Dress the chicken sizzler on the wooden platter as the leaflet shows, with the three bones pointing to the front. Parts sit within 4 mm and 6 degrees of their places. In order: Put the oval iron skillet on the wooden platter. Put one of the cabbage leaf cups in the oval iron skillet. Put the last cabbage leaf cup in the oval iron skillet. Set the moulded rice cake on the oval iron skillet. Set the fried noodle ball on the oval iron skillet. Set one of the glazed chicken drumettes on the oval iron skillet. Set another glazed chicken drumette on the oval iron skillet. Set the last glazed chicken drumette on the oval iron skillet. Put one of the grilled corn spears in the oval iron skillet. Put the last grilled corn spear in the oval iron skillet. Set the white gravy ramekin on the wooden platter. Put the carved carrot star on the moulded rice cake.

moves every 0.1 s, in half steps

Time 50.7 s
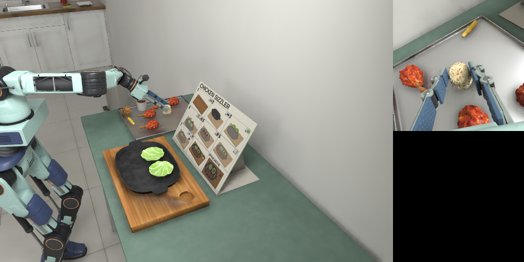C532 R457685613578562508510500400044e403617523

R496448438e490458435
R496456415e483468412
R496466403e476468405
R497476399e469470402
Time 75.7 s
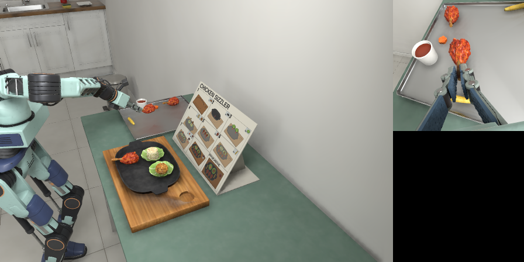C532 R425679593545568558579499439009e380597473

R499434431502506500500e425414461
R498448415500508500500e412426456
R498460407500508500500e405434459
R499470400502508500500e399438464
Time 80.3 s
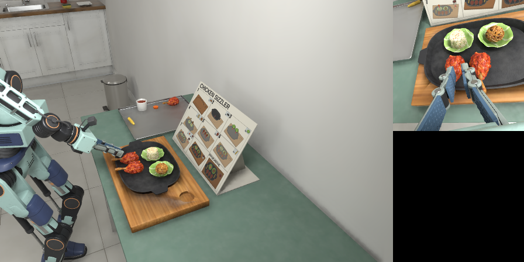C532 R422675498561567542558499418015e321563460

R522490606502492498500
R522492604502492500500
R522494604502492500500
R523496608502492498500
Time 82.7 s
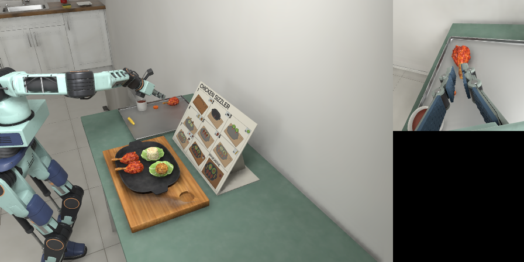C532 R451680628547562562580500440015e398610503

hold
hold
hold
R510518508500500500515
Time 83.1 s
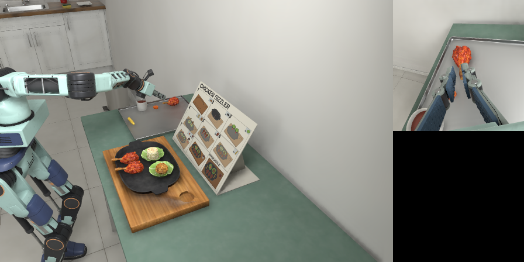C532 R451680629547562563580500440015e399610503

R516536517
R513542516
R507536507
R503520504
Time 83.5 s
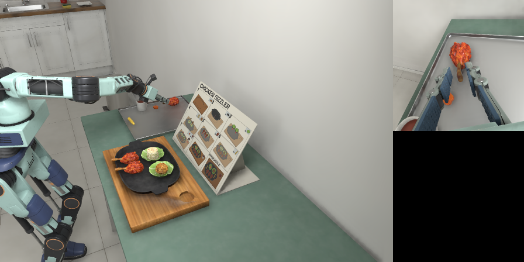C532 R454688631547562563580500440030e400616507

R500508502
hold
hold
R500500500500500500478
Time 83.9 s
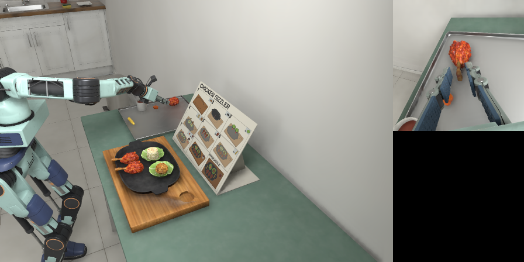C532 R454689632547562563580500440030e400617508

hold
hold
hold
hold
hold
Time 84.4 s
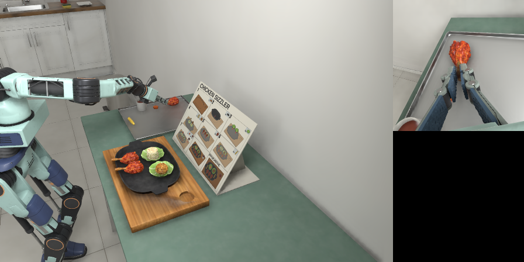C532 R454689632547562563580500440009e400617508

R500496498500500500497
R499478496e497484494
R500456492e497470493
R497438476e490448478
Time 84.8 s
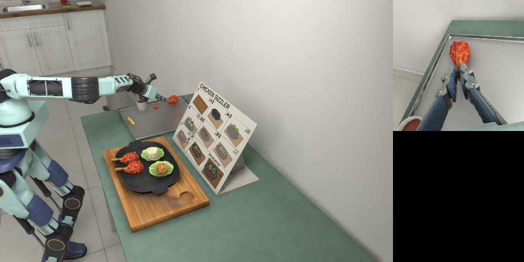C532 R453686631547562563580500440008e400614506

R494430458500502500500e480436459
R489440433500504500500e470442441
R488446417500506500500e461446426
R487458403500506500500e454454417
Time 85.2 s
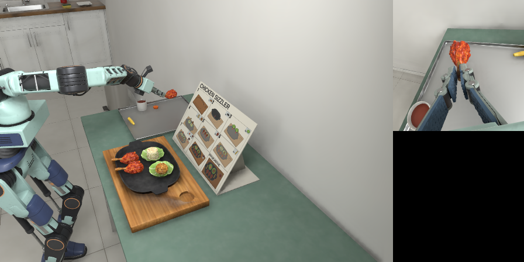C532 R451671617550562561578499437008e394601494

R485468401500506500500e450464420
R487476399500506500500e444466421
R486480397500506500500e437464425
R486484397500506500500e432466430
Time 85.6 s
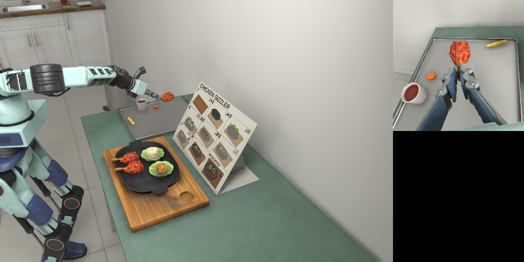C532 R448666595552562558575499434008e381593477

R486488395500506500500e426466435
R486490395500506500500e424464441
R486492395500506500500e421462448
R486494395500506500500e419458459
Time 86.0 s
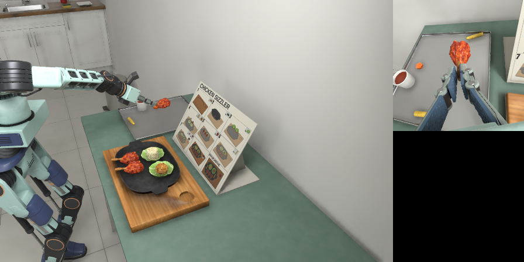C532 R445663575555562556572499431008e365586463

R486496395500506500500e419454469
R484498395500506500500e421448481
R484500395500508500500e426440496
R486500395498508500500e433436511
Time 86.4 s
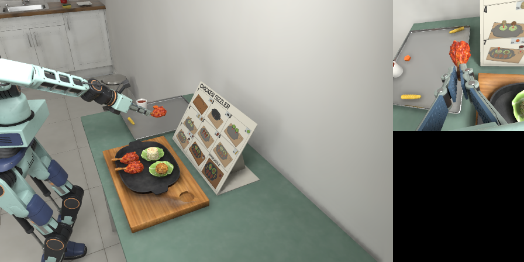C532 R441663549558562553568499427008e347575459

R486502395498506502500e441434522
R486504395500506500500e453440529
R484508395500506500500e463450528
R488506394500508500500e469464520
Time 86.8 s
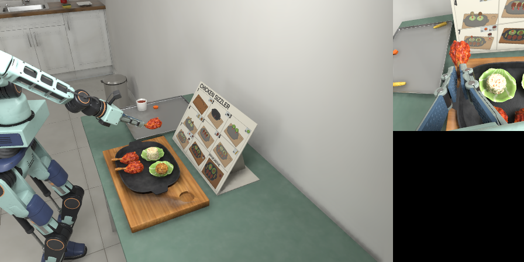C532 R438664526560562550565499424008e336563463

R486510395498506500500
R484512395498506500500
R486514395498508500500
R484518397500508500500
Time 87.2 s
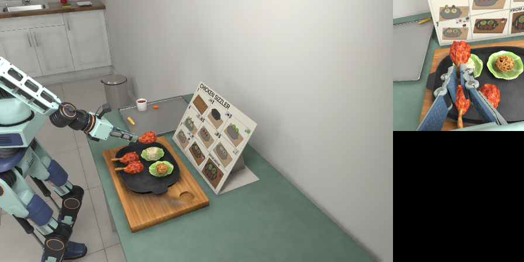C532 R435666502563562547561499421008e331559465

R485520399500506500500
R484524397498506500500
R485530403498506500500
R487538413500506500500e494536469
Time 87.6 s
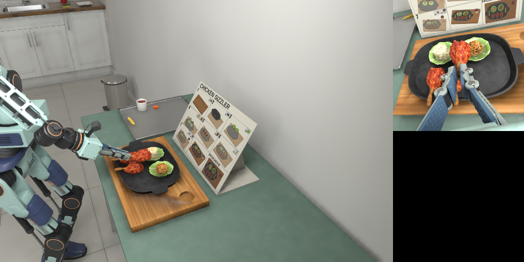C532 R431671480565562544557498418008e329563461

R490544427500506500500e496540466
R493542452e499536474
R495536476e500528480
R500520492498502500500e500516490
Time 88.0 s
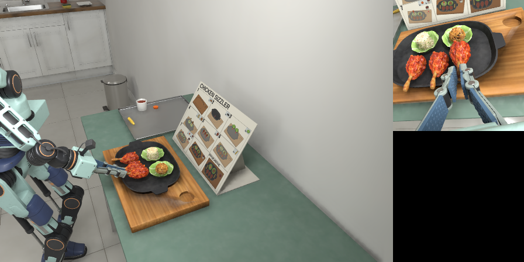C532 R430680469566562543555499417008e328571455

Re500504498
hold
hold
R498510502
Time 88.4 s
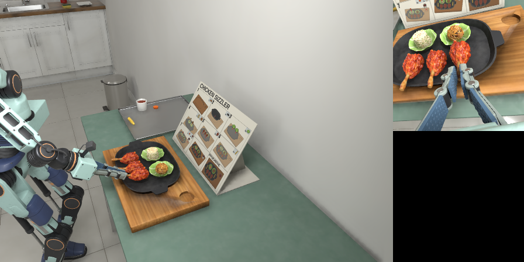C532 R430681469566563542555498416008e328571455

R496518503500502500500
R496520501
R498516500
hold
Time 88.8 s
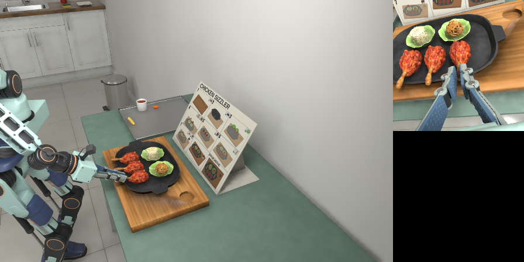C532 R429685469566563541554498416008e328574453

R500502500
hold
hold
R500502500500500500512
hold
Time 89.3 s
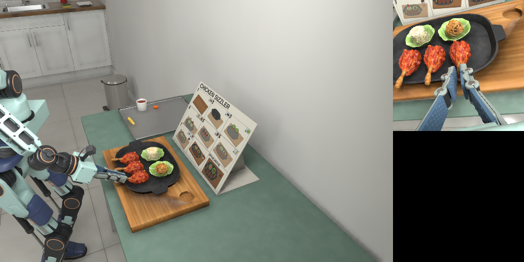C532 R429685469566562541554498416009e328574453

R500500500
hold
R498488498
R493470495
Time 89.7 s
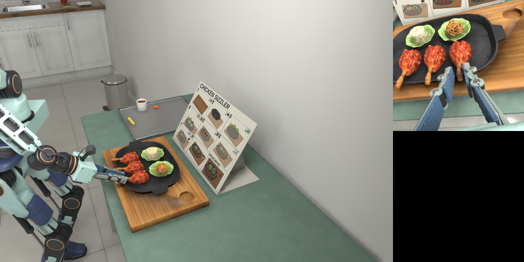C532 R429684469566563541554498416020e328574453

R486458492
R482458489
R486472489
R493490493
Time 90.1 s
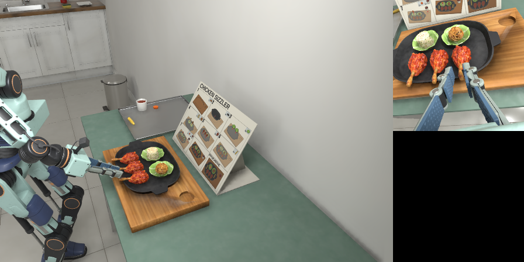C532 R426676467566563541554498416020e325566457

hold
R500500500
hold
R495492505500500500540
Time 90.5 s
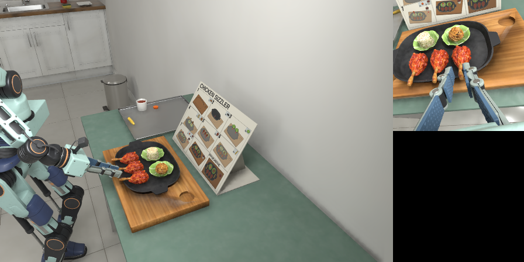C532 R425676467566563541554498416020e325566458

R487478515500500500540
R483470538500498500540
R487472572500498500540e482468524
R496480596500496502540e486474521
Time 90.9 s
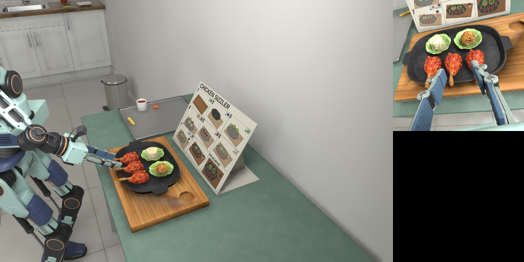C532 R422670478566563542555498416060e322560462

R508486606500496502530e499484515
R519490608500496502500
R525494607
R530496604500496500500
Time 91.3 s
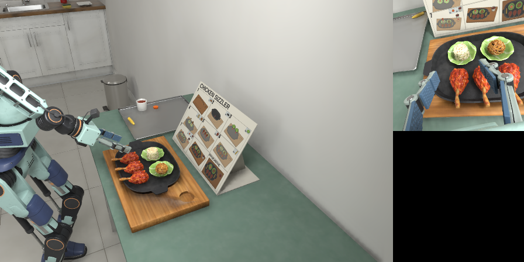C532 R427668502564564543557499418083e323558464

R536496603500496500500
R540498604500496502500
R542500602500496502500
R546500599500496500500
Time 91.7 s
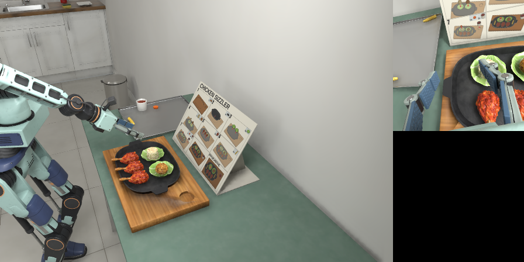C532 R436668525561565545559499420083e331568457

R549500596500496500500e567588465
R553502596500496500500
R555504595500496500500
R557506593
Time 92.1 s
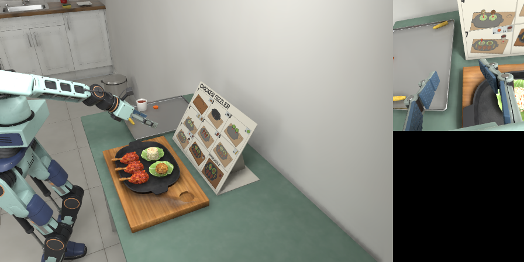C532 R447669546560565546562499421083e349584454

R560506590500498500500
R562508590498496500500e596530553
R564510590498496500500e591528558
R565512585500498500500e584526565
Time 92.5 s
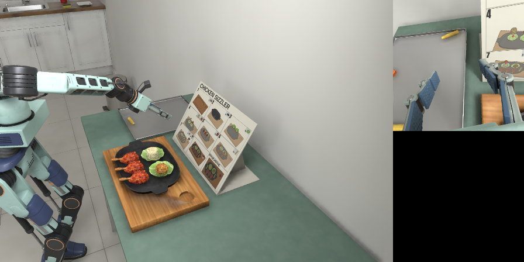C532 R461670566558566547564499423083e369591465

R569514583500498500500e577522571
R571514582500496500500e572522576
R574518579e566522581
R576520575500498500500e563528586
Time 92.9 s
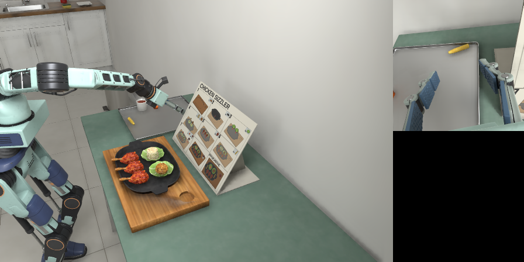C532 R476674584556567549566500425083e386595483

R579524570498498500500e554536581
R580530564498498500500e550550580
R574538555500498498500
R558538538
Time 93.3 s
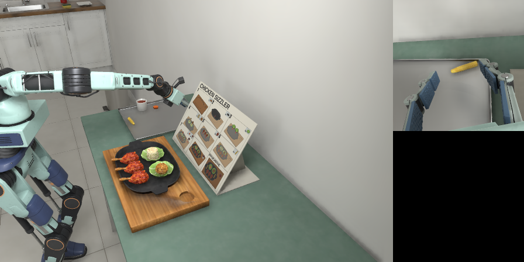C532 R492681598554568550568500426083e397605500

R538536519500500498500
R522526506
R510512498
hold
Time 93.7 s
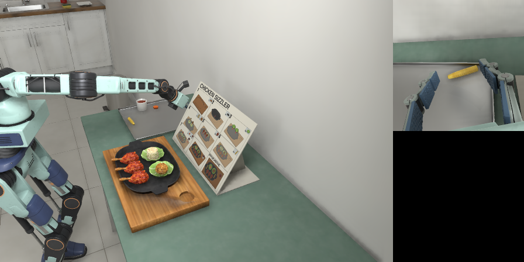C532 R496685600554568550568500426083e399611505

hold
hold
R509518506
R518534511502500498500
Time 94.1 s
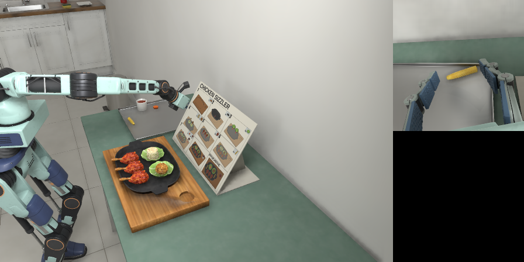C532 R496687600555567550567500426083e400612506

R516540511
R509530504500502498500
R504516501
hold
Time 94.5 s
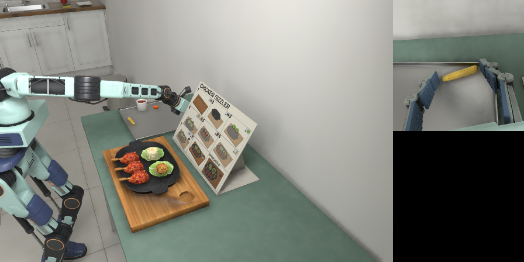C532 R499693602556567549567499426083e401617510

R500502500
hold
hold
R500498500500500500488
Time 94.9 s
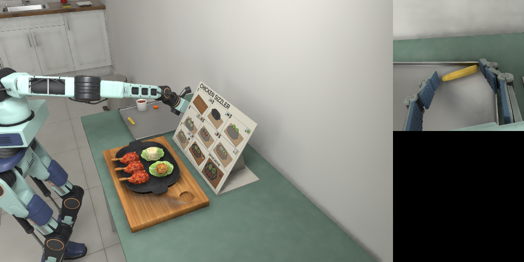C532 R499694602556567549567499426083e401617510

hold
hold
hold
R500498500
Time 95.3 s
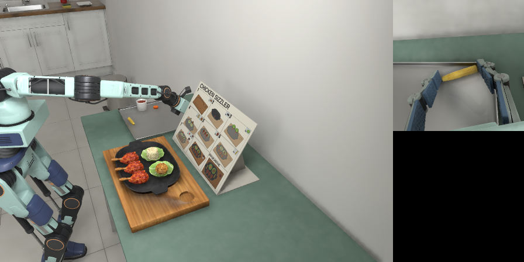C532 R499693602556567549567499426075e401616510

R498480498500500500495e498494492
R493460497500504500500e495480485
R475446488500514500500e492452479
R456442482500524502500e484434470
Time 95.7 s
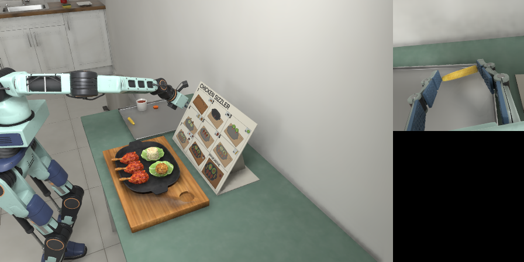C532 R495684600559567545561499421074e400611507

R442450464498536502500e481444463
R434460452498544502500e480460461
R432470444500550502500e484474468
R431478438500554502500e488478480
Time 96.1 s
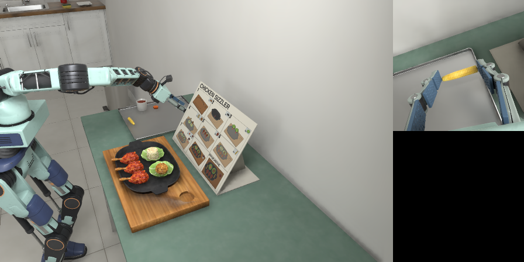C532 R481676589571567524532500405074e395602499

R432486434500554500500e493480493
R436490431498554500500e497480505
R437496429498554502500e500484512
R437498429498556502500e503488516
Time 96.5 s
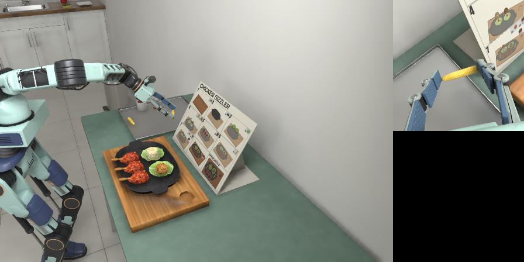C532 R467674574575566495492501400074e394597497

R439500426498556502500e505496517
R439504424496556503500e505496517
R440508422497554505500e505502515
R442508422499556504500e506510509
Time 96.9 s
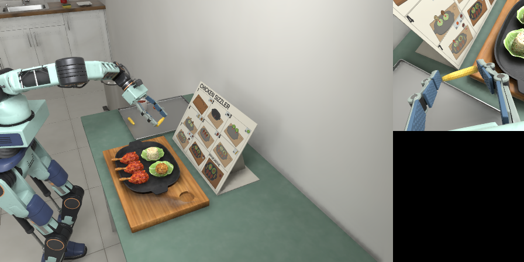C532 R454674558566567467454502411074e394597499

R442512422498556502500e504500511
R444514419496556503500e500474520
R448518418496554503500e493452528
R449522416498556502500e489444527
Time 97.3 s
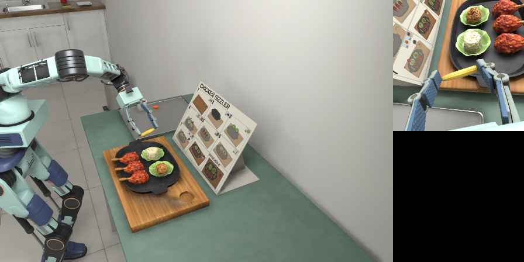C532 R442677540548567443422502437074e394592503

R454528419500552502500e494474511
R464532428501544504500e500500498
R475536446501532504500e501500504
R486532472500518502500e504502511
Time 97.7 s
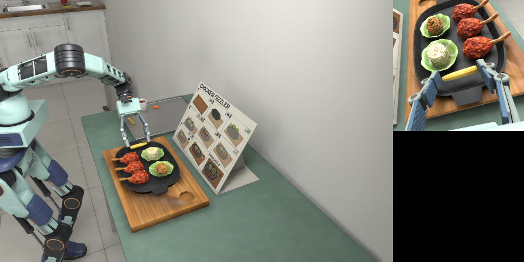C532 R436683527530568433408501460074e393588504

R494520491
R497510496500502500500
hold
hold
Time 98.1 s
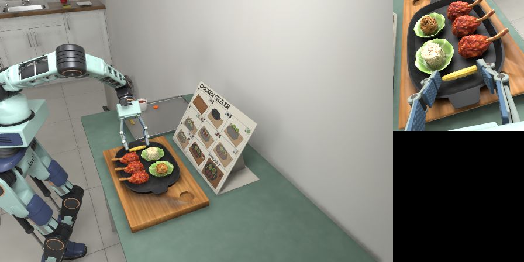C532 R435686525528568432407501463074e394589505

R500506502
R503514504500498500500
R503514504
R500512502
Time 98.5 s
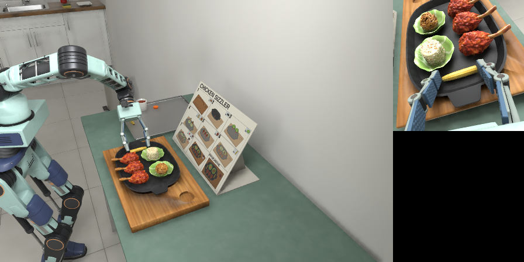C532 R436689526528568432407501463074e394590506

hold
hold
R500504500500500500511
hold
